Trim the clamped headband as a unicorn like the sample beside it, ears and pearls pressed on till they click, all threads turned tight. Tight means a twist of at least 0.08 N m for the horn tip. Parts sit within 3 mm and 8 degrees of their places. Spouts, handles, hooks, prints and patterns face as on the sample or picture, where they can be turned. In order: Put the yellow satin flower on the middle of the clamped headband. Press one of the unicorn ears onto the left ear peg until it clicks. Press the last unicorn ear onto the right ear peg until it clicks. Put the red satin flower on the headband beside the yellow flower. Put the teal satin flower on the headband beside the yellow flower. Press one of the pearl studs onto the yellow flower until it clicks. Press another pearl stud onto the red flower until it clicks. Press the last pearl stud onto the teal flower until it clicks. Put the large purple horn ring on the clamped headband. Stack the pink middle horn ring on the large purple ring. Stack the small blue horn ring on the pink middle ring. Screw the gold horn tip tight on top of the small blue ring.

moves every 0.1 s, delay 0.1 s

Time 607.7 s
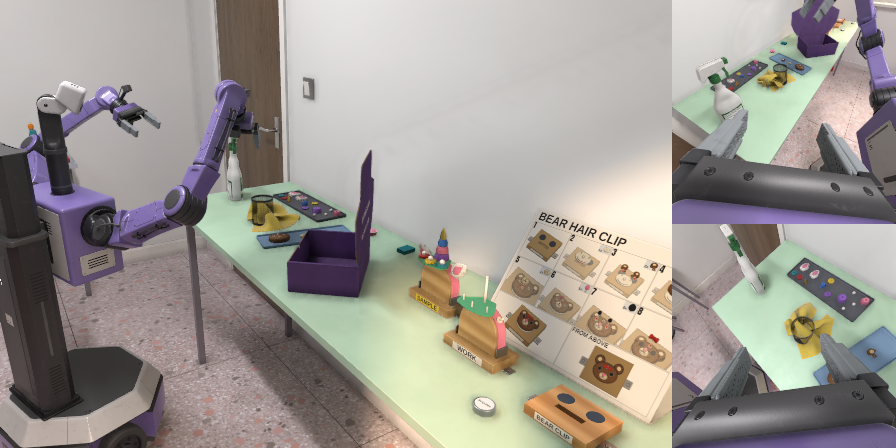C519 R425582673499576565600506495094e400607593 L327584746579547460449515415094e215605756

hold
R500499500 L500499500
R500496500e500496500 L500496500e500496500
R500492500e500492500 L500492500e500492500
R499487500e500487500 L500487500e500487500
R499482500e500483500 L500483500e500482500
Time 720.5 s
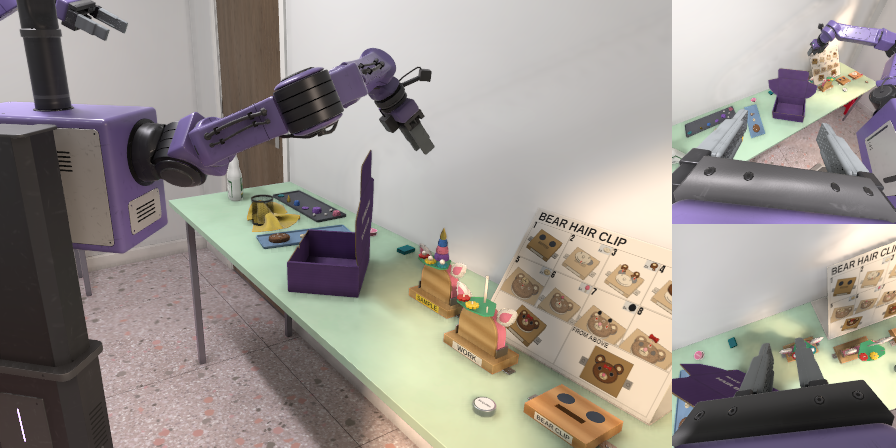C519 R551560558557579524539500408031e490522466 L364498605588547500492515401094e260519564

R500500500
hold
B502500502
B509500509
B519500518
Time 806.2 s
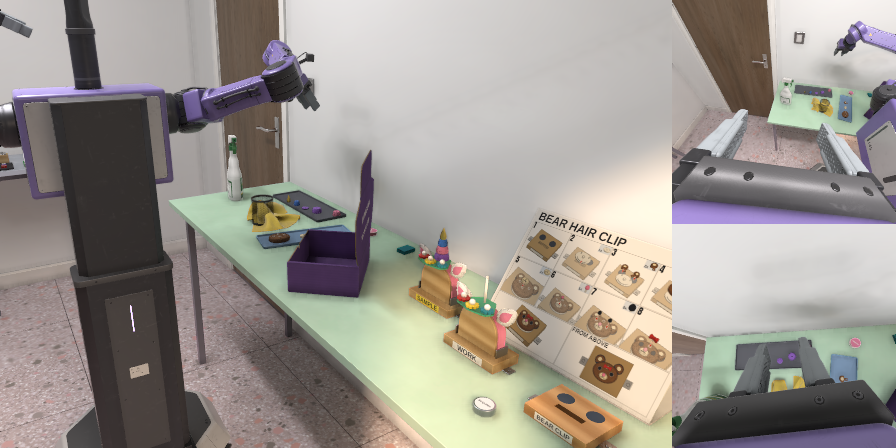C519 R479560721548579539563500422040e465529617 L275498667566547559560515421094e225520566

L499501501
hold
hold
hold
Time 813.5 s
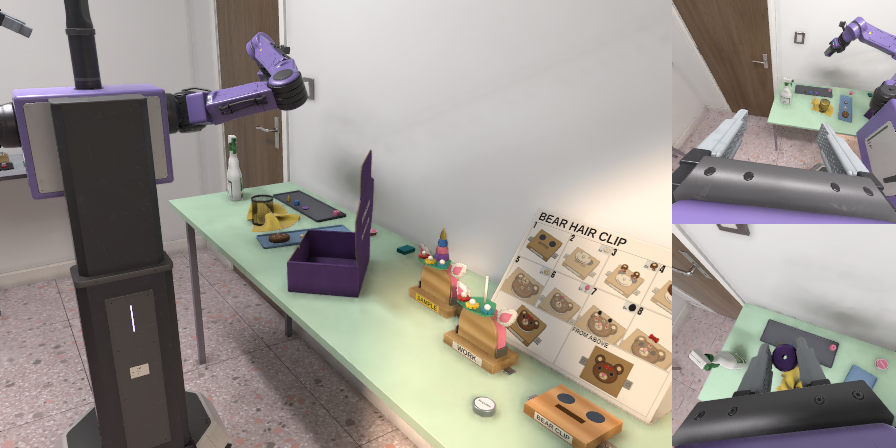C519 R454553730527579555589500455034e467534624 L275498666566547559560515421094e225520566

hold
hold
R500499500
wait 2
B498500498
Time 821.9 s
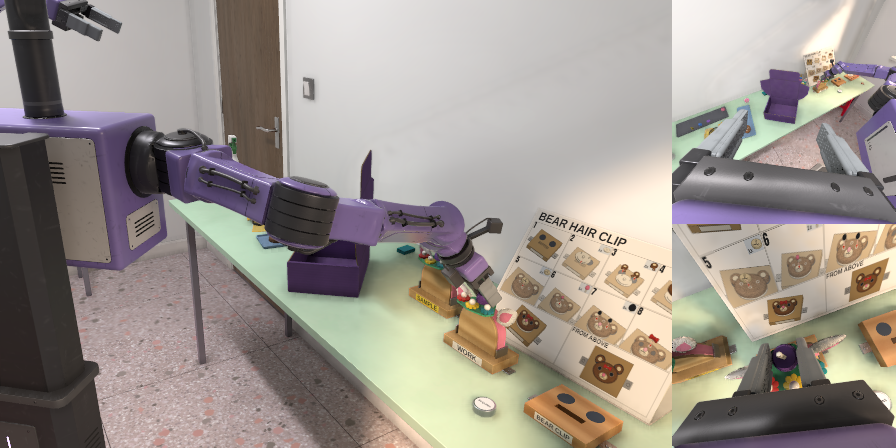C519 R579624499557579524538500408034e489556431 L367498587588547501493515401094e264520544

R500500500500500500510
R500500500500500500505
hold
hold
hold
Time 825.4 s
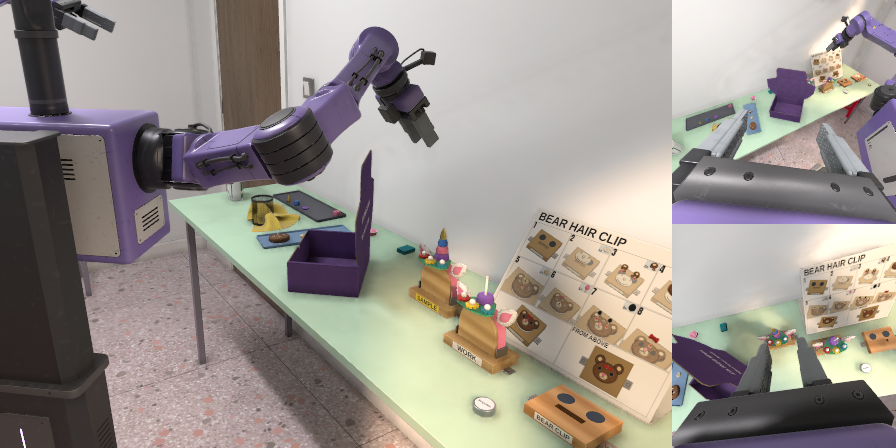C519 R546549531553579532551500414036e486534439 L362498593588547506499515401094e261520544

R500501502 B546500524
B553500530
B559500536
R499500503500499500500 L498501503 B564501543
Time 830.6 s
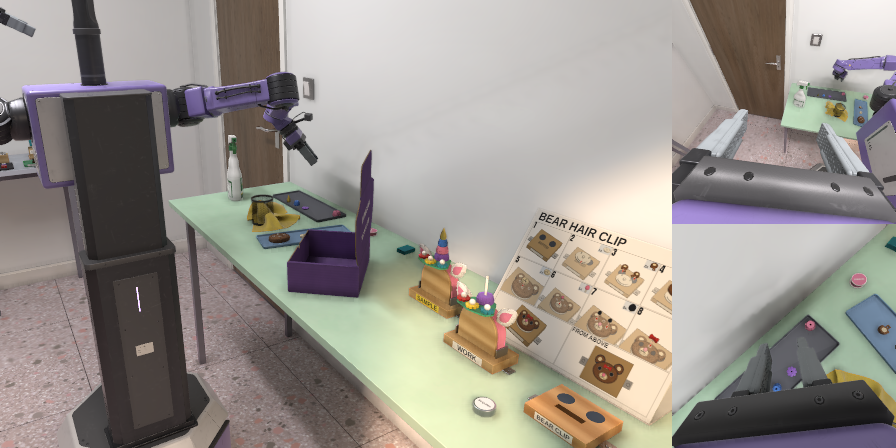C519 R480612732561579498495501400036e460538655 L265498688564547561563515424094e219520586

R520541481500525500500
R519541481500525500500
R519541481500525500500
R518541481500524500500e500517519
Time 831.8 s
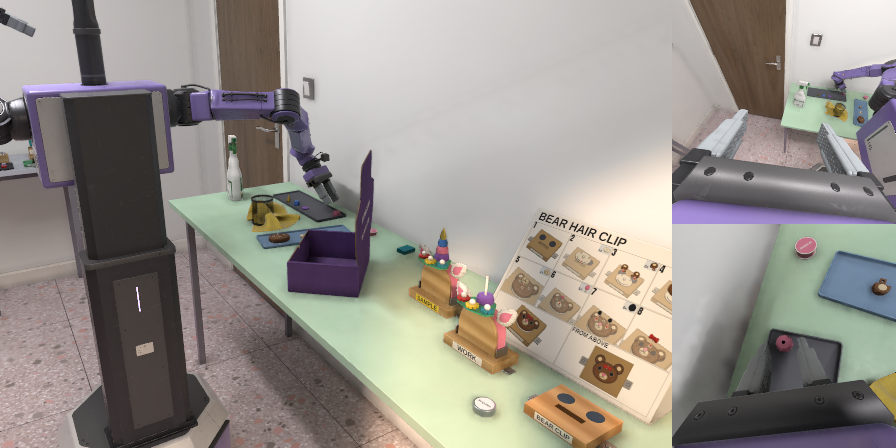C519 R496643717550579465442501418036e460552668 L265498688564547561563515424094e219520586

hold
hold
R500500500500503500500
R501501500500506500500
R502503500500511500500
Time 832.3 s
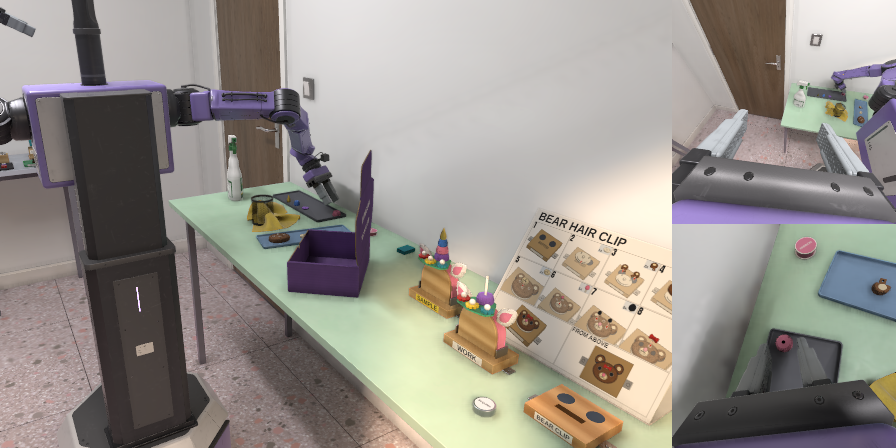C519 R496643717550579465442501419036e460552668 L265498688564547561563515424094e219520586

R503505500500515500500
R503506500500519500500
R503506500500521500500
R504509497500518500500
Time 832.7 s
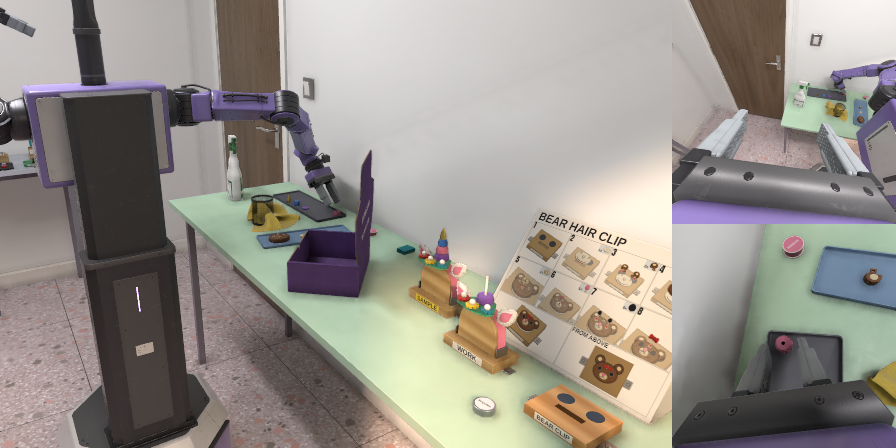C519 R496644717544579458430501428036e459554672 L265498688564547561563515424094e219520586

R505511495500514500500
R507515492500508500500
R508517490
R508516490
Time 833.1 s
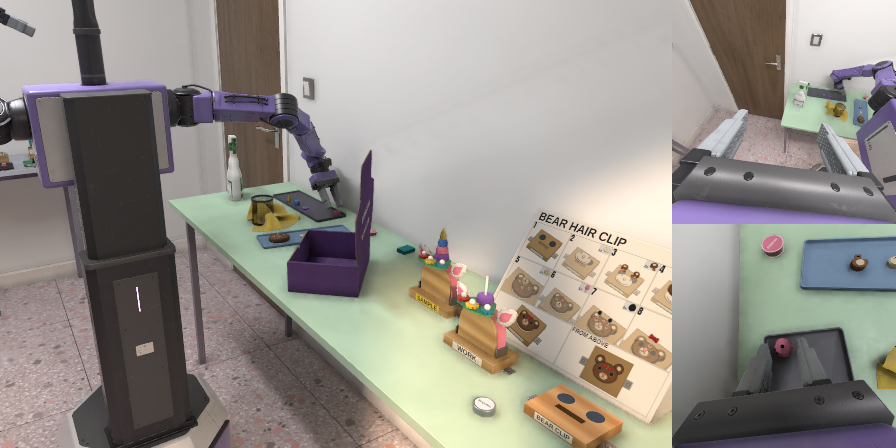C519 R498648716536579450419501442036e458557677 L265498688564547561563515424094e219520586

R506513491
R504508495
hold
hold
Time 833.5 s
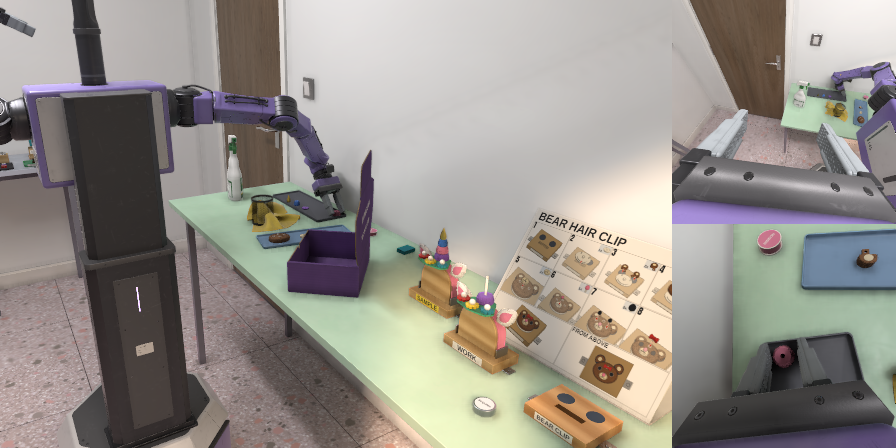C519 R500653713536579450418501443036e458558678 L265498688564547561563515424094e219520586

hold
R500500500500500500497
hold
R500500500500500500497
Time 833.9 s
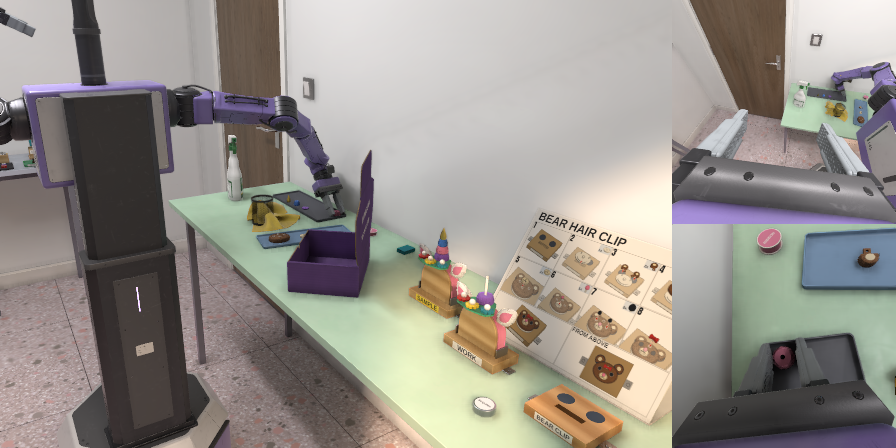C519 R500653713536579450418501443033e458559678 L265498688564547561563515424094e219520586

hold
R500500500500500500497
hold
hold
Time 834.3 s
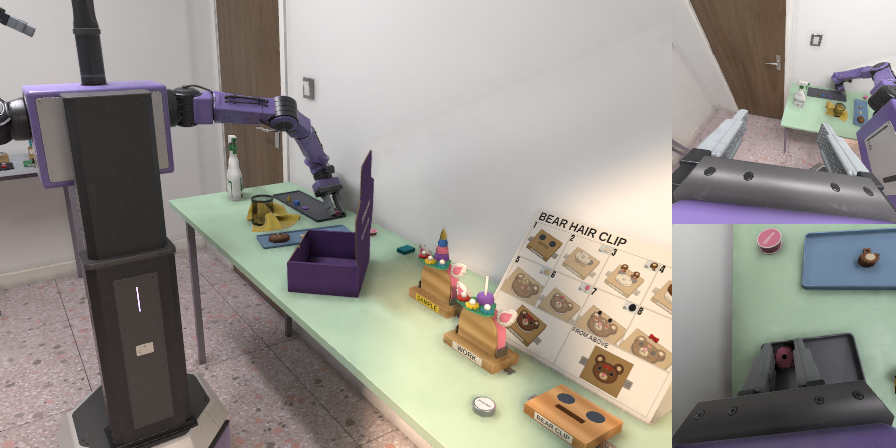C519 R500653713536579450418501443028e457559678 L265498688564547561563515424094e219520586

hold
R500491499
R499480500
R495466504500497500500
R491455510500492500500
R484447519500485500500
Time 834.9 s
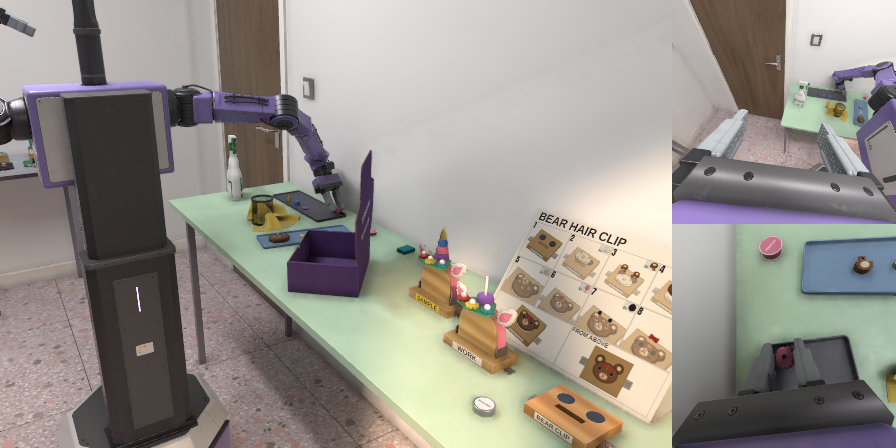C519 R500648713536579450418501442028e458556675 L266498688564547561563515424094e219520586

R479442525500480499500
R475441530500477499500
R473440532499476499500
R472440533499475500500e499474493
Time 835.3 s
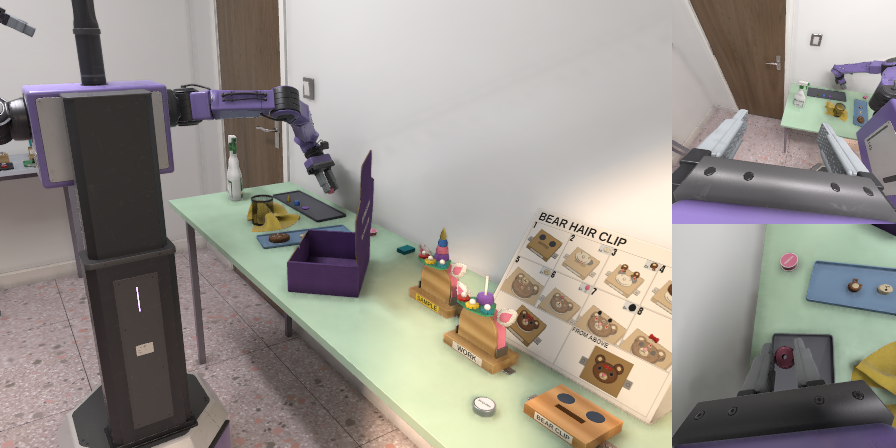C519 R494630720545579459431501428028e460549669 L265498688564547561563515424094e219520586

R472440533499475500500e498474495
R471440533499475500500
R471440533500475500500
R471440533500475500500
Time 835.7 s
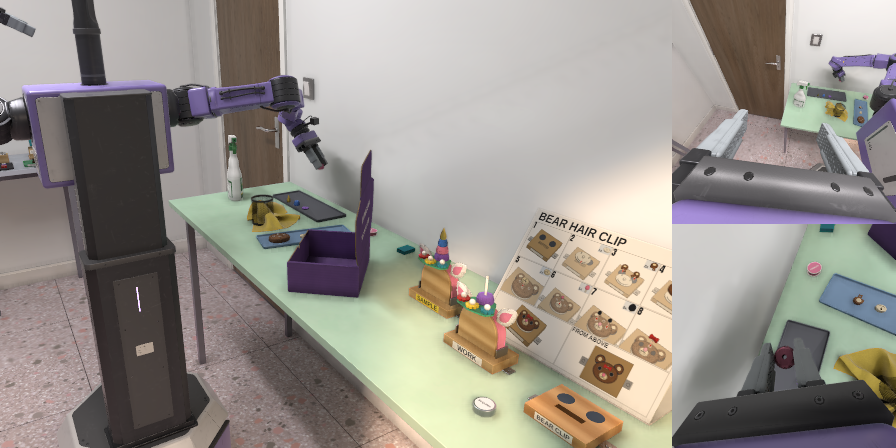C519 R485611731554579472453501412028e460540667 L265498688564547561563515424094e219520586

R471440534500474500500
R470441534499474500500
R470441534499475499500e495483506
R470441534500475499500e495485508
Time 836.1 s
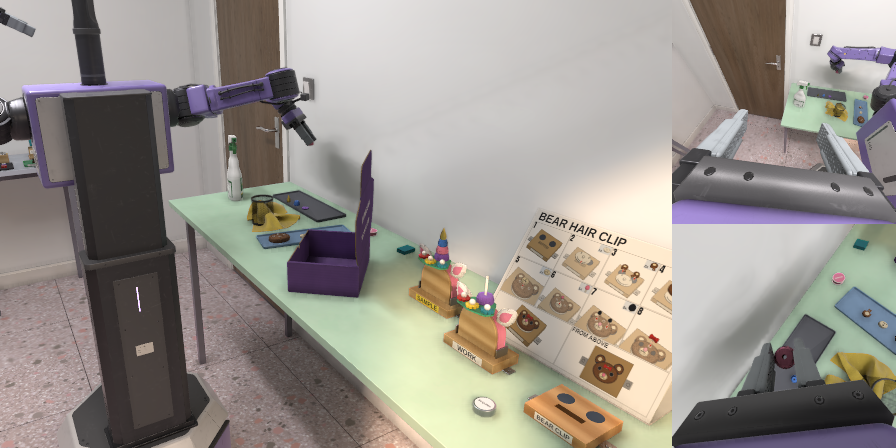C519 R476591741560579489480501402028e459535666 L265498688564547561563515424094e219520586

R470441533500475500500e495486508
R471442532500476500500e495488510
R473447530500477500500e495490511
R478457524500482500500
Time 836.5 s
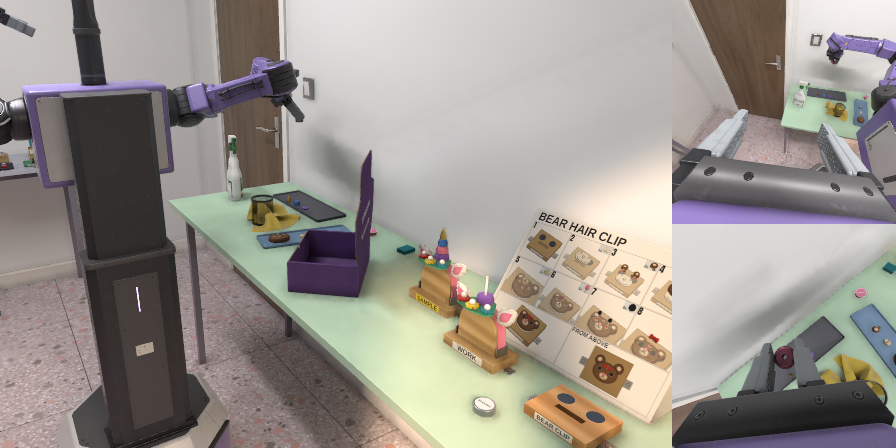C519 R467574751561579503505501400028e457530669 L265498688564547561563515424094e219520586

R484470518500487500500
R491483510500492500500
hold
hold
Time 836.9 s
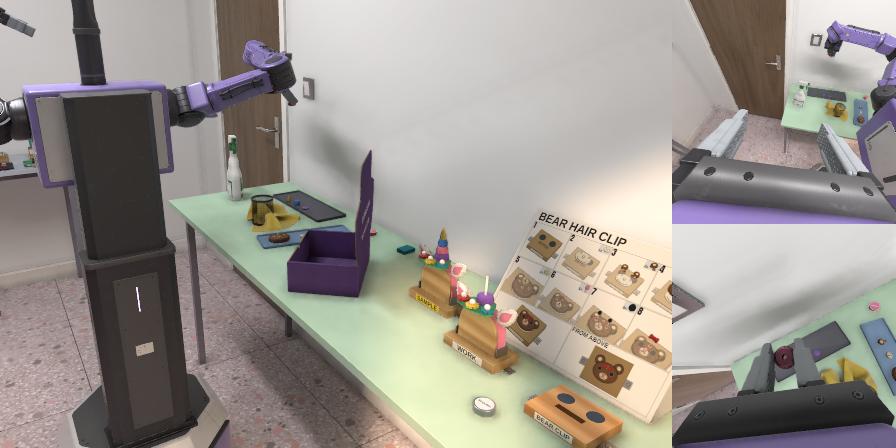C519 R460561759560579515524500403028e456528672 L265498688564547561563515424094e219520586

hold
hold
hold
B498500498
B492500491
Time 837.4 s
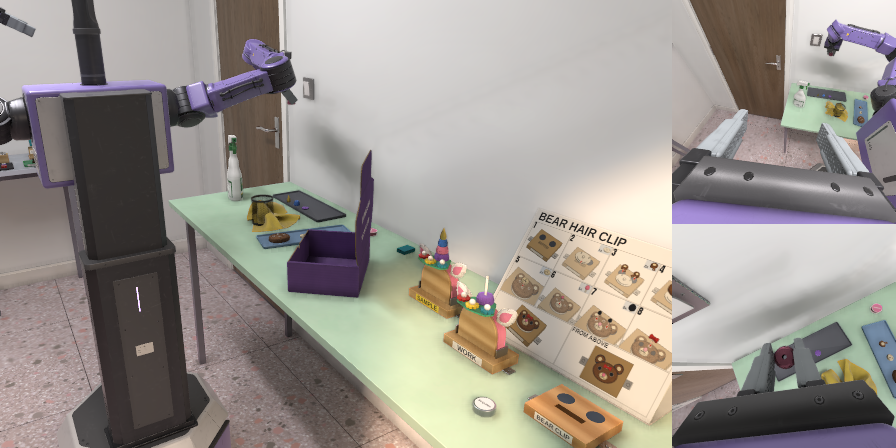C519 R459560759559579517527501404028e456528672 L265498688564547561563515424094e219520586

R500499499 B482500481
B472501470
R504499496 L504498496 B463501460
B455502450
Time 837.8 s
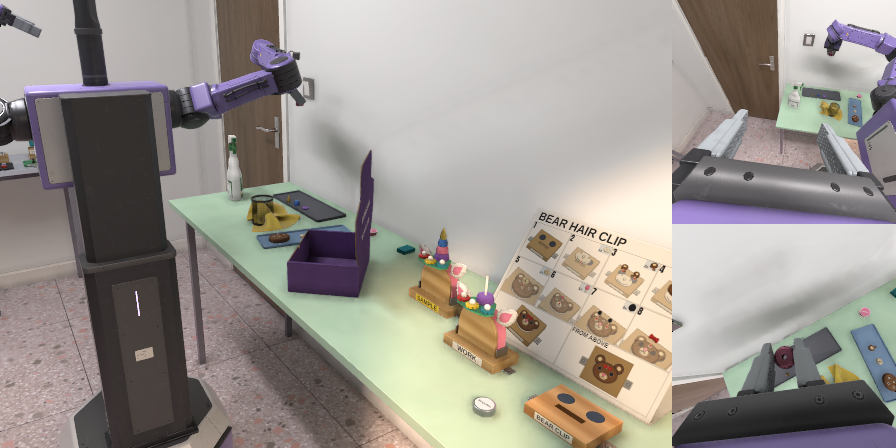C519 R471560746560579513521500402028e461528662 L273498686567547557558514420094e221520586

R503500497 L503499498 B447503444
B440504436
B435504432
B430505428
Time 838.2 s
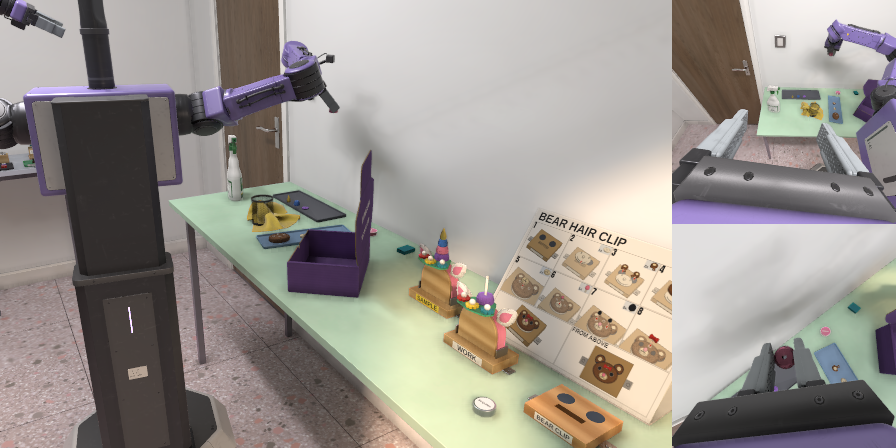C519 R503560704561579503505500400028e478528626 L298498678576547546545514412094e229520587

R500499497 B427505425
B425506423
R499499498500501500500 L499500499 B425506423
B426506424
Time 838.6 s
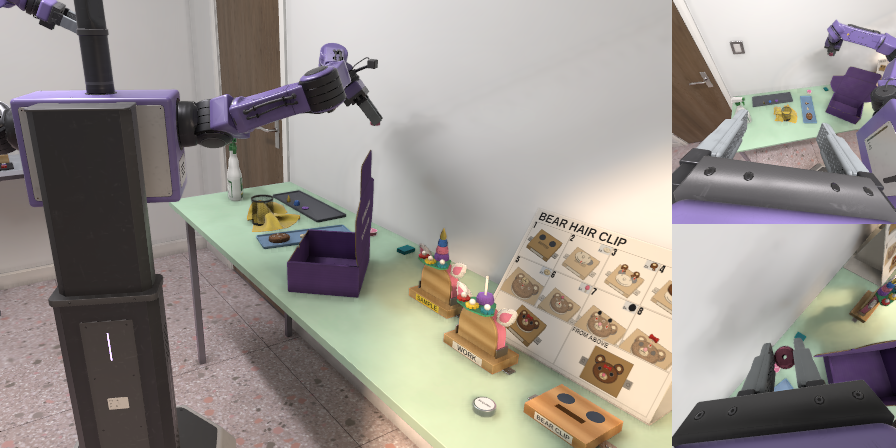C519 R534560641561579490483501401028e492528571 L328498659584547529524515404094e240520586

B429505428
B432505431
B437504435
R499499502 B442504441
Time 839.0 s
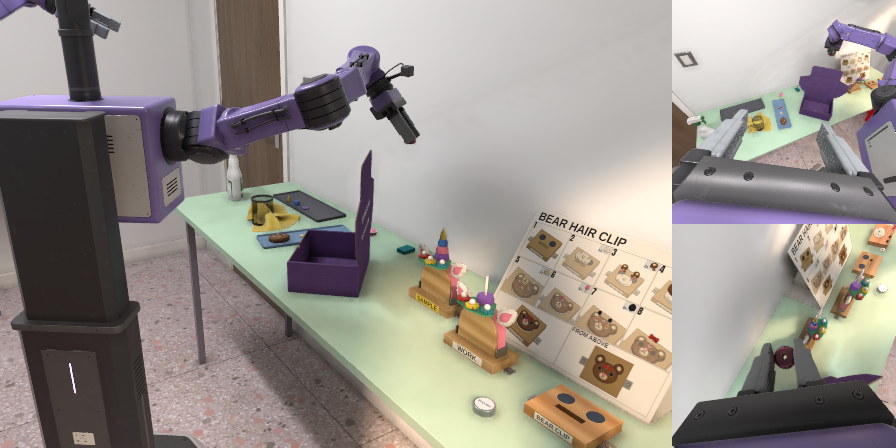C519 R549560576557579477462501407028e494528516 L351498636588547511504515401094e251520583

R499499502 B450503449
L498500503 B457503457
B466502467
R499500504 B475501476
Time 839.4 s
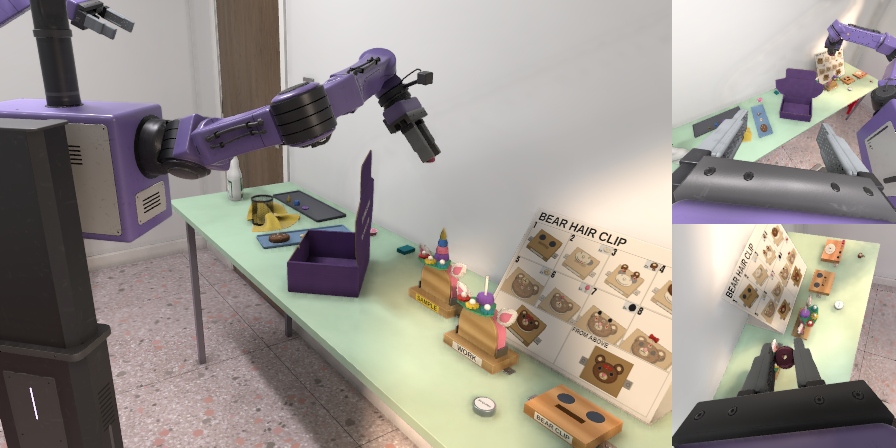C519 R551560529553579469449501414028e487528475 L365498617588547498490515402094e258520580

R499500504 L499501503 B486501487
R499500505
R500500505 L499502504
hold
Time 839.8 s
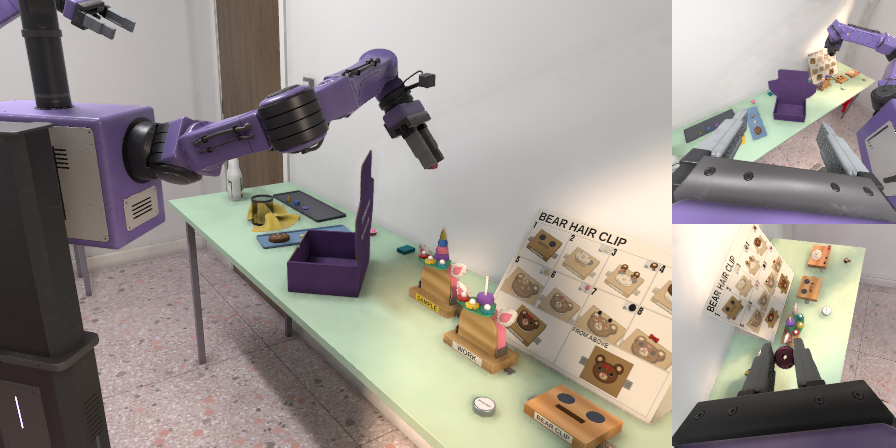C519 R550559519552579468447501415028e484528463 L366498612588547496487515402094e260520577

hold
hold
hold
R500500500
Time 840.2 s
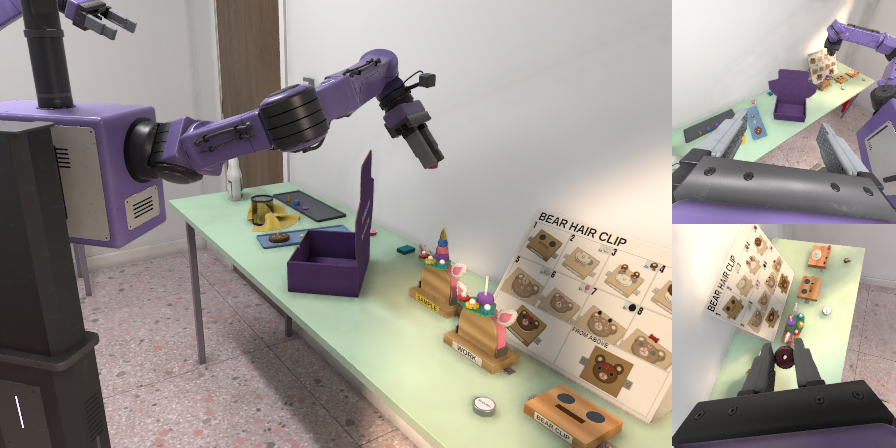C519 R551560519552579468447500415028e485528463 L366498613588547495487515402094e260520578

R500500501500499500500
hold
R500500500
hold
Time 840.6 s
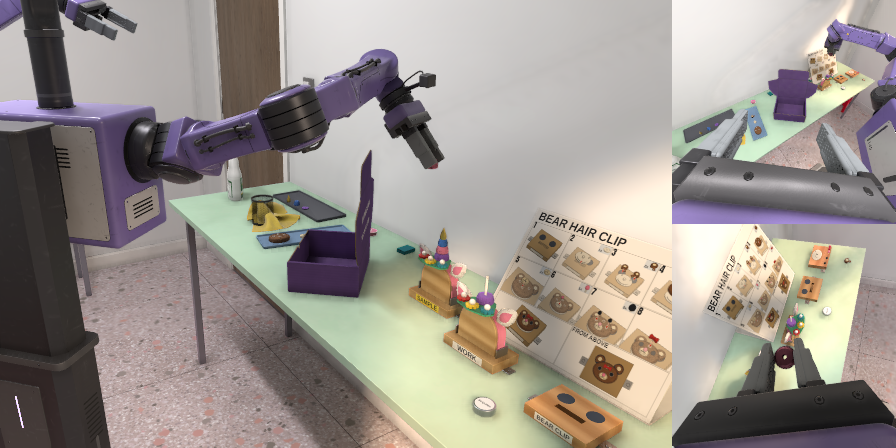C519 R551560519552579468447500415028e484528463 L367498613588547495487515402094e260520578

hold
hold
R504507497
R509515492
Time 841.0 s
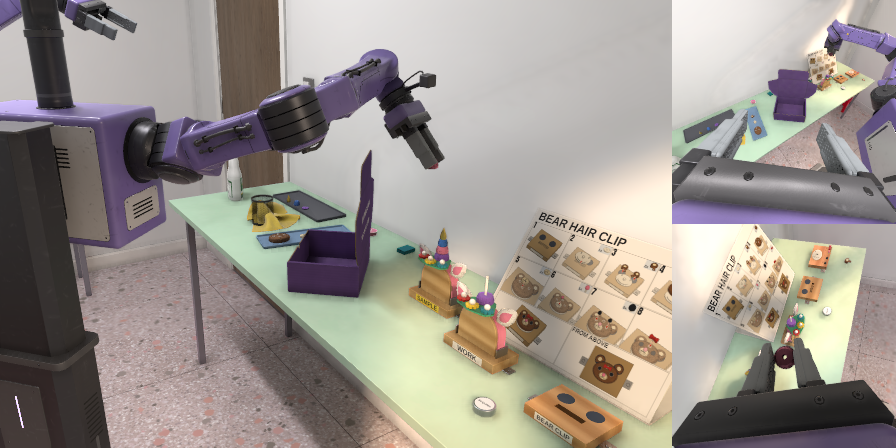C519 R551560519552579468447500415028e484528463 L367498613588547495487515402094e260520578

R518529485
R525539480
R531548476
R533552474
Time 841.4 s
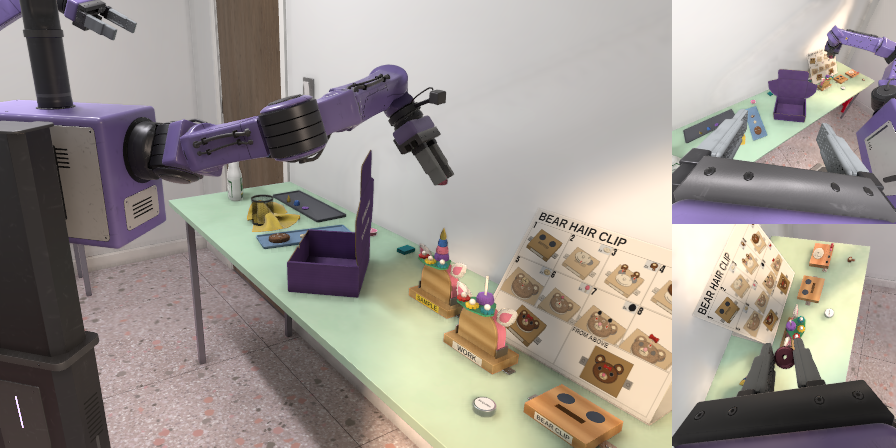C519 R555567516552579468447500415028e485532461 L366498613588547495487515402094e260520578

R534554473e501515496
R533554472
R533554472500501500500
R533553472
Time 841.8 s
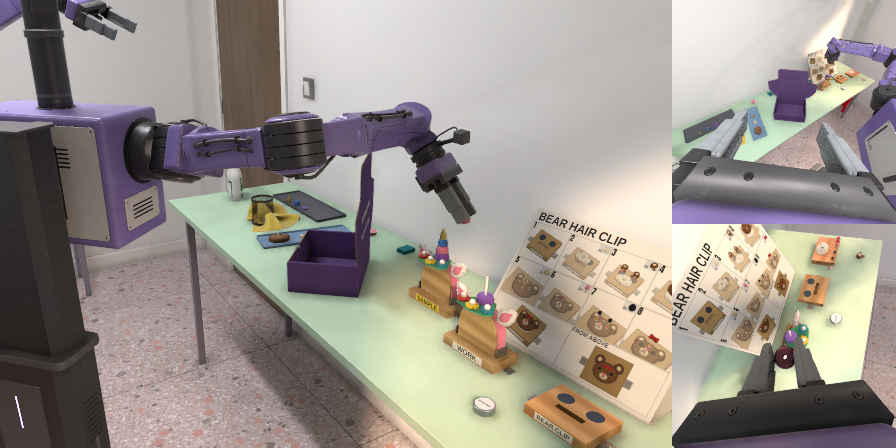C519 R566584507552579468447500415028e485537460 L367498613588547495487515402094e260520578

R530550476
R526544480
R517535487
R509526492
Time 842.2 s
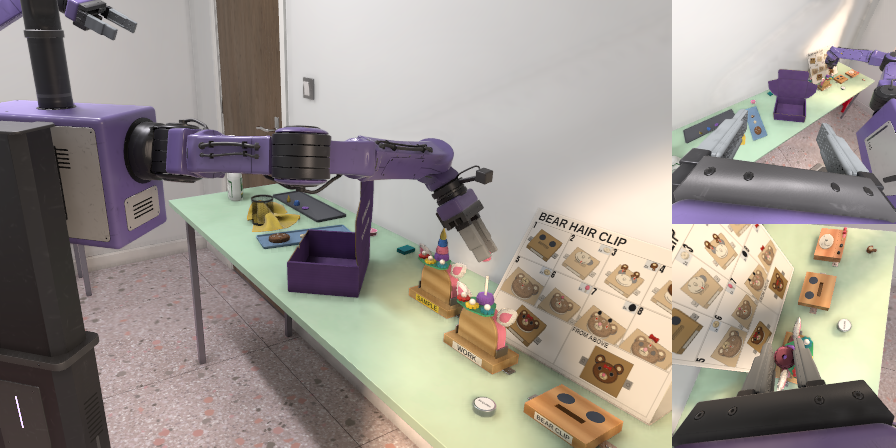C519 R577603498551579467446500416028e487543461 L367498613588547495487515402094e260520578

R503516497
hold
hold
hold
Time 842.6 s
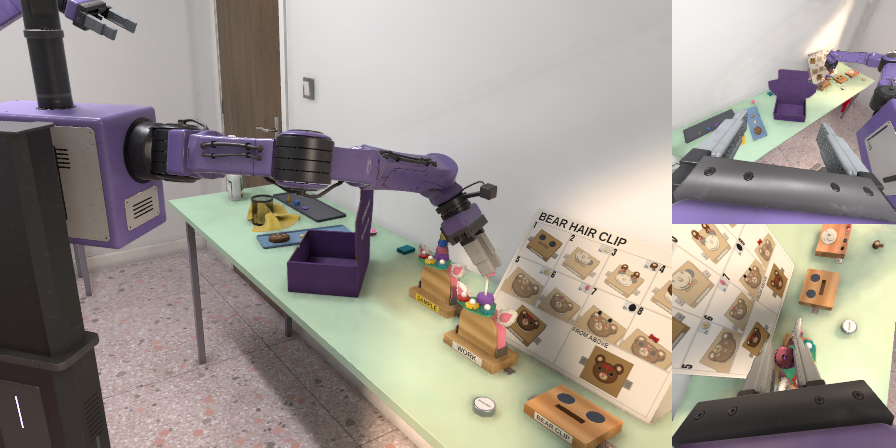C519 R579608497552579467446500416028e488545462 L367498613588547495487515402094e260520578

hold
R500501499501500499500
R500502499
hold
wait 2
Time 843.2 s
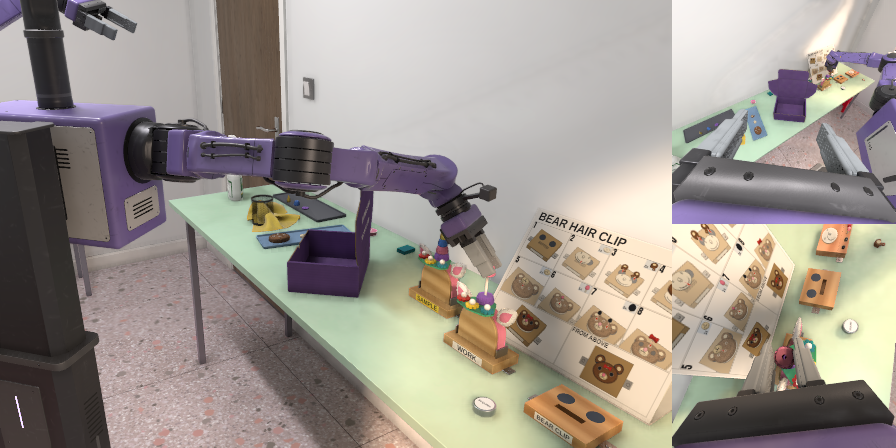C519 R579609497552579468446501416028e488545462 L367498613588547495487515402094e260520578

R500502500
R500505500
R500511500
R500516500
R500521500
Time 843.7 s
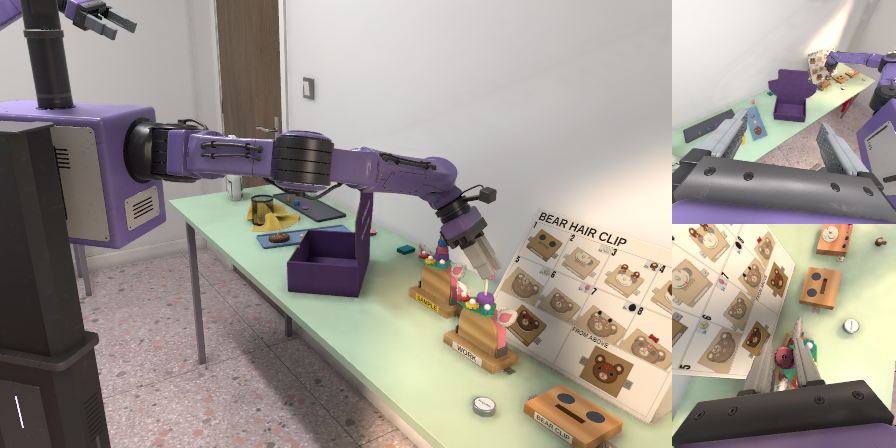C519 R579610497552579468446501416028e488545462 L367498613588547495487515402094e260520578

R500524500
R500521500e504501506
R499516500
R499509500
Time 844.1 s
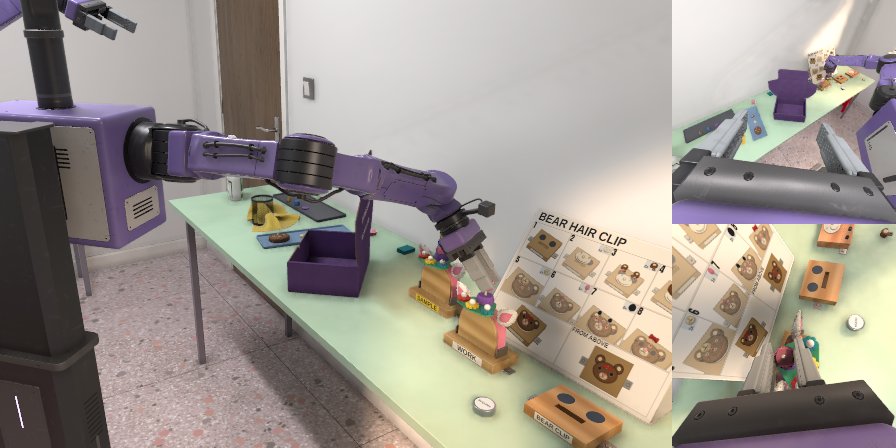C519 R579617497552579468446501416028e489547464 L367498613588547495487515402094e260520578

hold
hold
hold
R500500500500500500506
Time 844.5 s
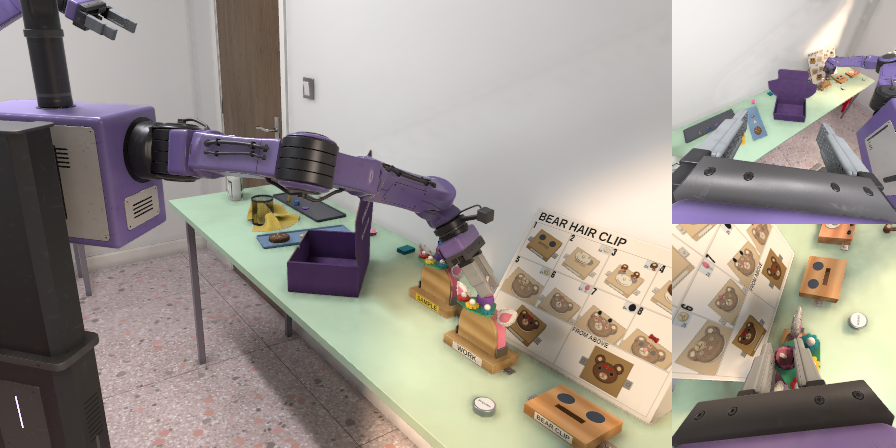C519 R579620497552579468446501416028e490547464 L367498613588547495487515402094e260520578

hold
hold
hold
R496493502
R491485506
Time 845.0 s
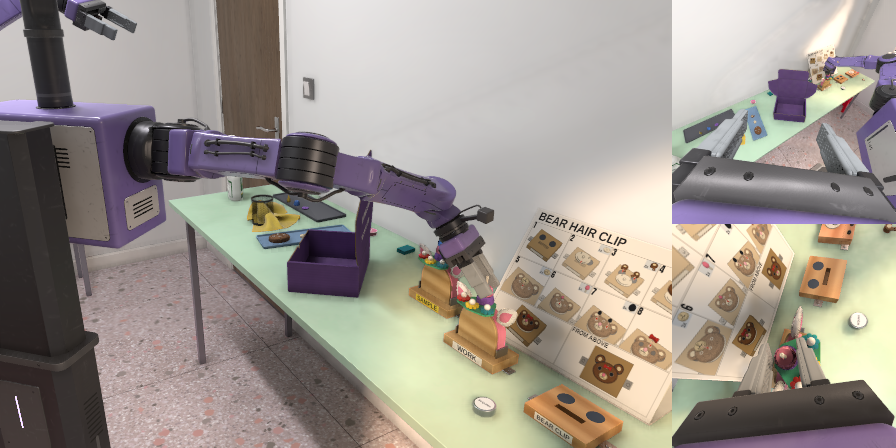C519 R579620497552579468446501416034e490547464 L367498613588547495487515402094e260520578

R485474510500499500500
R481465514500497500500
R478455518500494500500
R478448521500490500497
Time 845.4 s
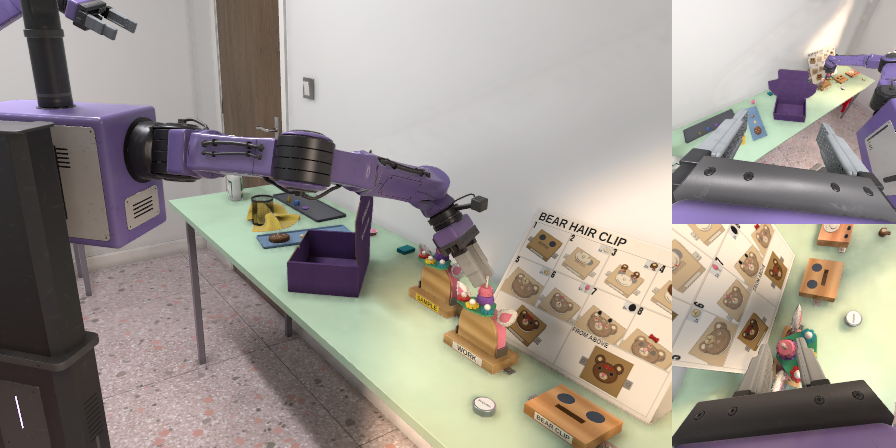C519 R576615499553579468447501415034e488545462 L367498613588547495487515402094e260520578

R477444523500488500500e486484485
R478441523500487500500
R477441524499486500500
R477440524500486500500
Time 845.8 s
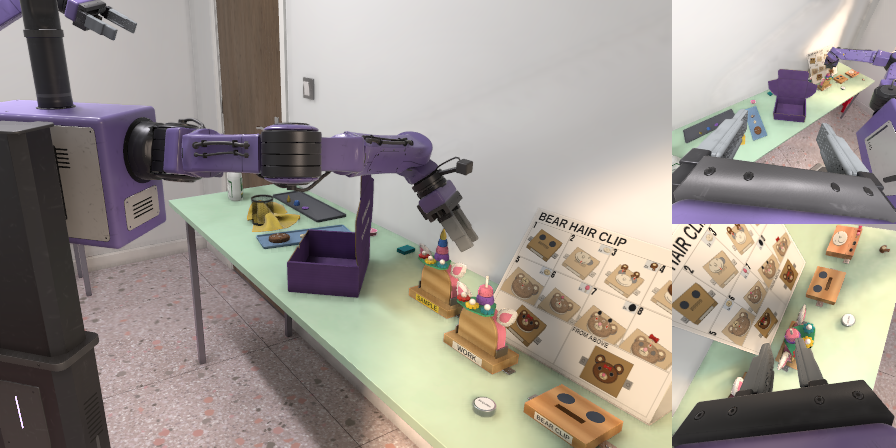C519 R568596506556579475458502409031e483540456 L367498613588547495487515402094e260520578

R477441524500486500500
R478441524500486500497e493487496
R479444523500487500496e495486499
R480448521500488500500
